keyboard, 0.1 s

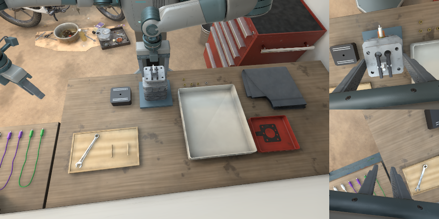R -513 587 355, 0 100 0, 91 0 -41, 33. L -36 616 492, 0 100 0, 99 0 11, 96. Base. Camera 813, 2 90 44, 100 -2 0

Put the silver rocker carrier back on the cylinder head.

L> f2 x17
